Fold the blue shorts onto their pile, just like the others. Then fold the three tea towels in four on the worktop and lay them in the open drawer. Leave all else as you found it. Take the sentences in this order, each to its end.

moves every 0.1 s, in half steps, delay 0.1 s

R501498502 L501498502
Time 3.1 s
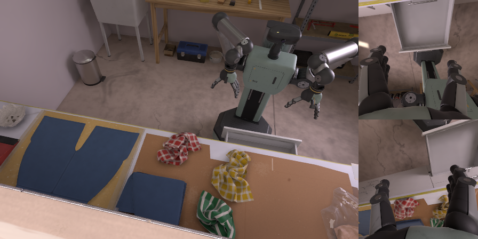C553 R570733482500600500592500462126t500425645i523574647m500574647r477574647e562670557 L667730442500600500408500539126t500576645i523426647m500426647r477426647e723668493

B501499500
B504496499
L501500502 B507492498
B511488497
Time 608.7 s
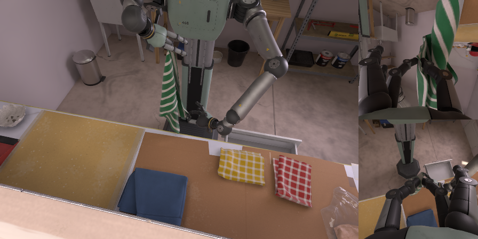C553 R489633443539577551590481460000t500495644i523578645m500507649r477587641e442570498 L517742443429534562434501425000t500510646i523422645m500493648r477422645e609660445

R485504513500522500500 L522486498494490493500
R483504513500524500500 L522486498494490493500
R483506513500524500500 L522486496493490492500
R483506513500522500500 L520486498495490491500
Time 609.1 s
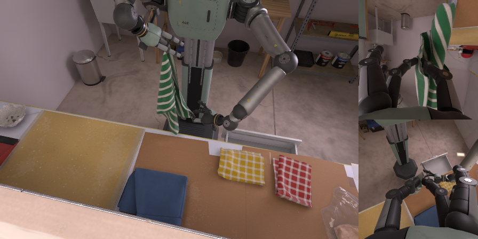C553 R487635445548576544581481445000t500495644i523578645m500507649r477587641e433570503 L522740441427541555440500420000t500510646i523422645m500493648r477422645e618655447

R483506513500522500500 L521484500496490493500
R483504513500522500500 L520484498494490493500e528474509
R482504511500522500500 L522484498493490490500e525470507
R481506512501520502500 L522480498492492488500
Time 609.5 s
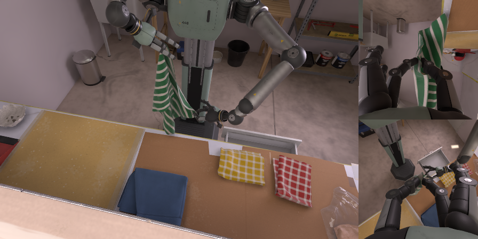C553 R482636447555576534569481430000t500495644i523578645m500507648r477587641e422573510 L527736440426549546448500415000t500510646i523422645m500493648r477422645e627648450

R477508513502518501500 L521478500492492486500
R475508514502518499500 L521476500492492486500
R473508514502518499500e470520517 L522474498492492486500
R470508513502516501500e469522513 L522472498492492486500
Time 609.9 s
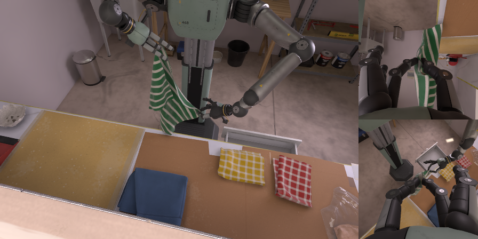C553 R477638449559576527559483421000t500495644i523578645m500507648r477587641e414576516 L532732439429559538453500412000t500510646i523422645m500493648r477422645e634641453

R470510513502516501500e469522513 L523470500492492486500
R471510515502518501500e468524518 L522468498492492486500
R469510515502518501500e468526518 L520468498492492486500
R469512515502516501500e468528518 L519466501492492486500
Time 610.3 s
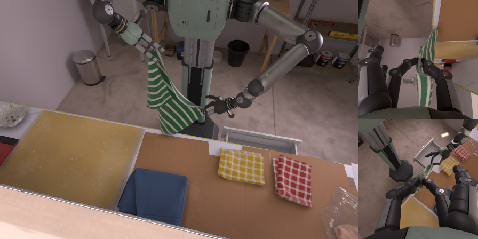C553 R471641451562576521549484414000t500495644i523578645m500507648r477587641e409580519 L536726438433568530458499409000t500510646i523422645m500493648r477422645e638636456

R474510512502514499500e475524514 L516472499494494487500
L509486502
L502496501
hold
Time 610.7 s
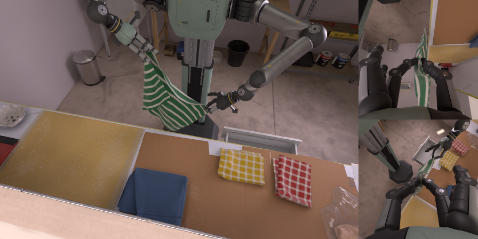C553 R467642453564575517542485411000t500495644i523578645m500507648r477587641e403585523 L539722438437573525461499408000t500510646i523422645m500493648r477422645e641632459

hold
R501498504
hold
R500498506
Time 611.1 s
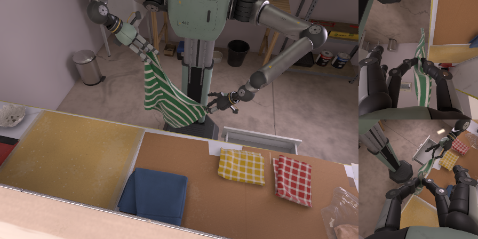C553 R467642453563575518542485411000t500495644i523578645m500507648r477587641e403584523 L539722438437573526461499408000t500510646i523422645m500493648r477422645e641632459

hold
hold
hold
hold
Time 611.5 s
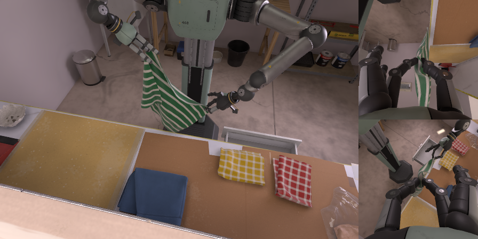C553 R467642453563575517542485411000t500495644i523578645m500507648r477587641e403584523 L539722438437573526461499408000t500510646i523422645m500493648r477422645e641632459

hold
hold
R488504508500508500500e487516504 L507484502496496493500
R474510512500516500500e473530514 L515470500492492488500
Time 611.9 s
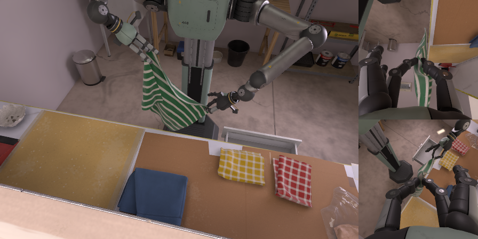C553 R467642453563575517542485410000t500495644i523578645m500507648r477587641e403584523 L540722438437574525461499408000t500510646i523422645m500493648r477422645e641632459

R469514515502518501500e470536517 L515464500490492486500
R471514515502518501500e473538514 L513466502492492486500
R474516512502518501500e473538514 L513468500492492486500
R476516509502518499500e475536516 L512470499492492486500
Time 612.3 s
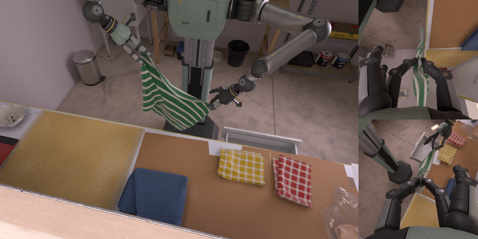C553 R461646455565575509529486405000t500495644i523578645m500507648r477587641e396592527 L543715438444581516467496406000t500510646i523422645m500493648r477422645e644627462

R479518508501514498500e479534514 L510472499494494487500
R479518508501512496500e482530518 L508472500495494489500
R481520508501510496500 L509472502497496490500
R482522509498510494500 L509474502497498490500
